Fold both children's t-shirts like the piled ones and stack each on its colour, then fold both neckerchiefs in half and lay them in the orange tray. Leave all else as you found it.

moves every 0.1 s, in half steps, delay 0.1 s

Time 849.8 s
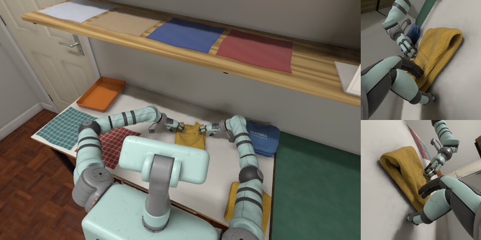C548 R547707411479594525404476510047t511510604i518569605m503570605e578671328 L504707416526595520404524510048t512491604i518430605m503430606e408663376

R494504499502500506500t501505500i500495500m500495500 L506504498500500493500t501495500i500505500m500505500
R494504499501500509500t501505500i500495500m500495500 L507504500499500491500i500505500m500505500
R494504499499500510500t502505500i500495500m500495500 L506504498499500491500t502495501i500505500m500506500
R494504499499500510500t502504500i500495500m500495500 L506504498499500491500i500505500m500506500
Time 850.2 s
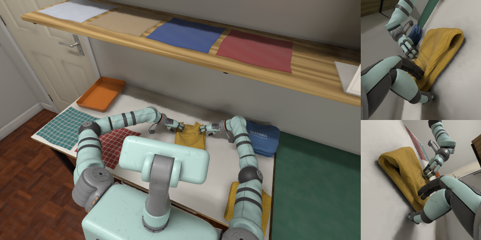C548 R546707411475593526405472511039t511513604i518565605m503565605e578671328 L505707416530593520405528510039t511487604i518435605m503435606e407665376

R493504497502500511500t502504500i500495500m500495500 L506504498498500489500t502496501i500505500m500506500
R493504497502500513500t502504501i500495500m500495500 L508504497497500488500t502496500i500505500m500506500
R494504499503500515500t502503501i500495500m500495500 L508506497497500485500t502495500i500505500m500506500
R493504497501500516500t502503501i500495500m500495500 L508506497499500484500t502495500i500505500m500506500
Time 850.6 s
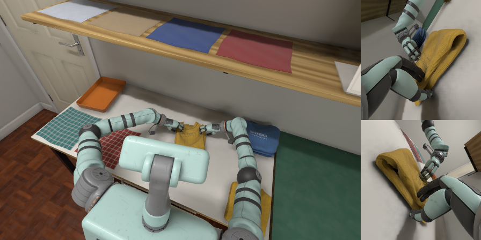C548 R545707412468591526407464510027t511519604i518559605m503558605e577672328 L507707416537591519407536510026t510481604i518441605m503443606e407668375

R493506497501498516500t502504500i500494500m500495500 L506504498499500484500t502496500i500505500m500506500
R493504497502500513500t502504500i500494500m500495500 L506502498497500485500t502497501i500505500m500506500
R492502495502500511500t502503501i500494500m500495500 L506500498498500489500t502498501i500505500m500506500
R495500496t502502501i500494500m500494500 L505500497t502497501i500505500m500506500
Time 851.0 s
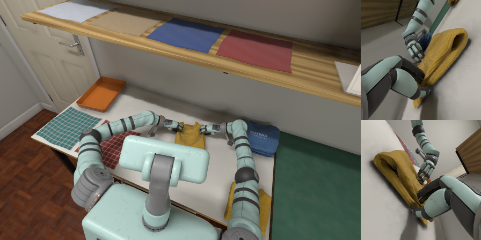C548 R543707412459587527411455510014t511526604i518552606m503552606e575674329 L508707416546587518411546509013t511474604i518447605m503450606e406674373

R493498497499500503500t501503501i500494500m500494500 L507498496t501496500i500506500m500506499
R492496495t501504500i500493499m500494499 L507496496t501495500i500506500m500507499
R494494494t501505500i500493499m500494499 L508496497t501494500i500506500m500507499
R497496495t501506500i500493499m500494500 Lt501494500i500507499m500507499
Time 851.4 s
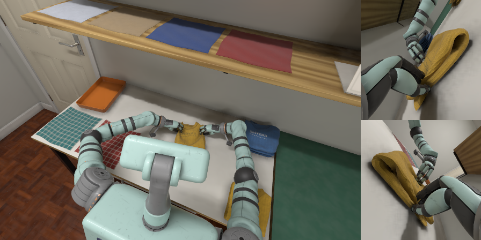C548 R542707412457586527412453510005t512528605i518546606m503545605e574674329 L509707415547586517412547509005t512472605i518453606m503456606e407675372

Rt501507500i499493499m500495500 L501496497t501498499i500508498
Rt501503499i499493498m500494499 Lt501488496i499509497m501506497
Rt502520493i498487495m501492496 Lt503471488i498518492m502511494
R499498496t505535483i497478489m501487493 Lt506459478i497526486m502515491
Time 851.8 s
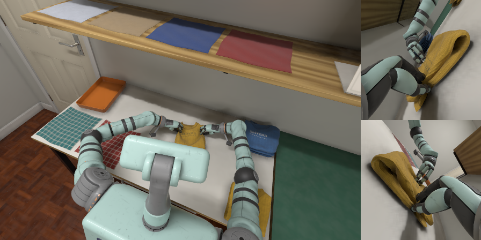C548 R542707412457586527412453510003t512528606i518543606m503542607e574674328 L509707415548586517412547509003t512473605i518457606m503458607e407675373

Rt507545473i496471483m502484490 Lt507456474i497528483m503517490
Lm503517489
hold
Ri496472483 Lt507456473
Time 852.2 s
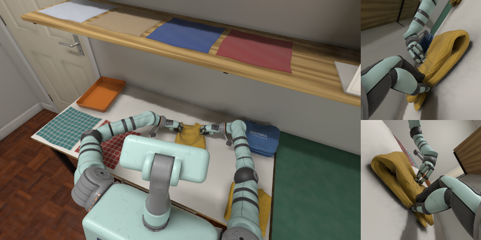C548 R542707412457586527412453510000t511529606i518542605m503543607e574674328 L509707415548586517412547509001t512471605i518457606m503458607e407675373

Rm502483489 Lm503518489
Li496528483
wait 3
R499490496 L501490497
R499482496 L501482497
R501478494 L503480498e503488505
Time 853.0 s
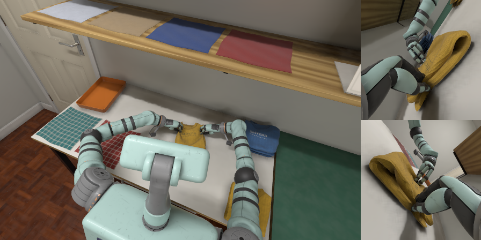C548 R542706412457586527412453510000t512529606i518541605m504543607e575674328 L509706415547586517412547509001t512471605i518457606m502457607e407674373

R500478493 L502478496e503486505
R499472491 L498472494e501486504
R500468488 L499468491e498486504
R500466488 L500468488e498486504
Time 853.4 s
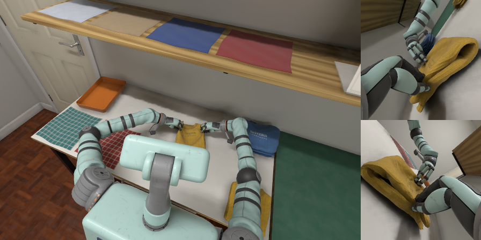C548 R542701411457586527412453510000t512529606i518541605m504543607e577673328 L509701415547586518412547509001t512471605i518457606m502457607e406670373

R500468488 L498468489e498484504
R501468487 L501466490e498484504
R498466487 L501466490e501484504
R500466488 L500468488e499484503
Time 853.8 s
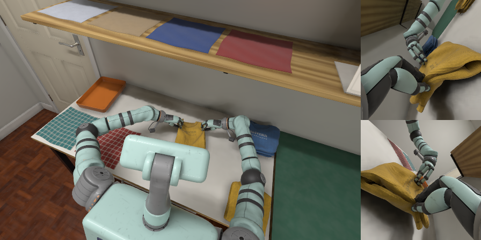C548 R542694410457586527412453510000t512529606i518541605m504543607e580673326 L509694413547586518412547509001t512471605i518457606m502457607e404666374

R500466488 L498466489
R498464482 L497464485
R499460477 L499460479
R499458477e522488490 L499458477
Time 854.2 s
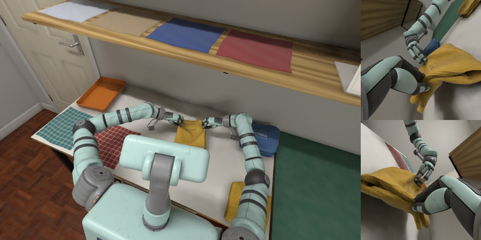C548 R541687407457586527412453510000t512529606i518541605m504543607e584672324 L509687411547586518412547509001t512471605i518457606m502457607e403661374

R499458477 L498458475
R498458475 L497458478
R499458477 L497456478
R499458477 L499458477
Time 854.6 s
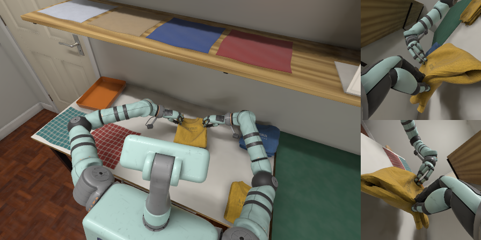C548 R541677402457586527412453510000t512529606i518541605m504543607e590669321 L508677405547586518412547509001t512471605i518457606m502457607e400653374

R499458477 L499458477
R499458477 L499458477
R499460479 L497460478
R498476487 L497476485
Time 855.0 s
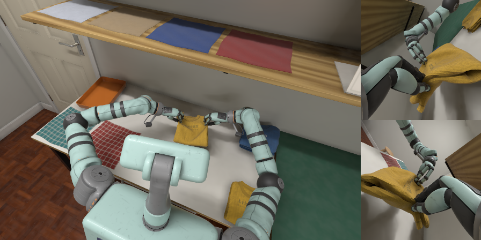C548 R541669398457586528412453510000t512529606i518541605m504543607e593667319 L508669401547586518412546509001t512471605i518457606m502457607e398649373

R500490493
L502496499
hold
hold
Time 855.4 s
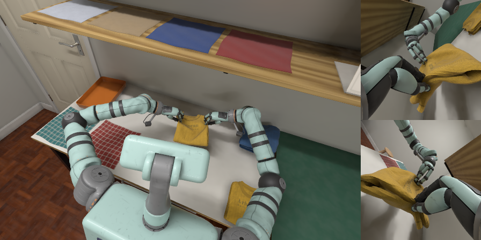C548 R541667397457586527412453510000t512529606i518541605m504543607e594666319 L508667401547586517412547509001t512471605i518457606m502457607e398647373

hold
L499496496
hold
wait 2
B499499500
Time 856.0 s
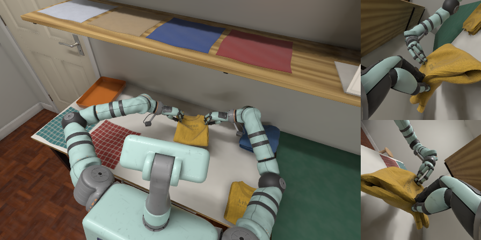C548 R541667397457586527412453510000t512529606i518541605m504543607e594666319 L508667400547586517412547509001t512471605i518457606m502457607e398647373

B496493500
B491483500
L506494491 B485472500
B479463500
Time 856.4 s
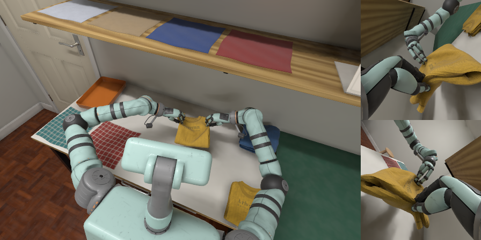C548 R543668393457586527412453510000t512529606i518541605m504543607e597666316 L510668397548586517412547509001t512471605i518457606m502457607e400647370

B475455501
B472450501
B470447501
B469446500
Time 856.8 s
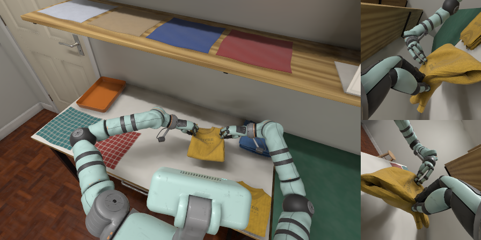C548 R559667374457586527412453509000t512529606i518542605m504543607e610666298 L526667377547586518412547509001t512471605i518457606m502457607e414647352

R499498498 B470447500
B472450501
B475455501
B479462500
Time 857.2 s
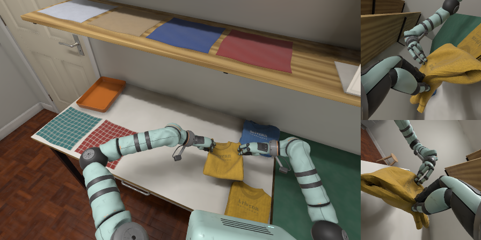C548 R575667353457586527412453509000t512529606i518542605m504543607e627666278 L542667356547586518412546509001t512471605i518457606m502457607e430647331

B483471500
B489481500
B495491500
hold
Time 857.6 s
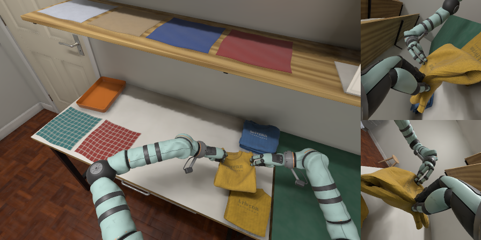C548 R583667342456586527412453509000t512529606i518542605m504543607e636666266 L551667345547586518412546509001t512471605i518457606m502457607e440647318

hold
hold
hold
hold
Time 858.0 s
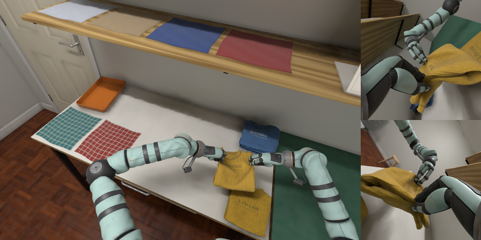C548 R582668343457586527412453509000t512529606i518542605m504543607e637666265 L550668347547586517412547509001t512471605i518457606m502457607e440647318

hold
hold
hold
hold
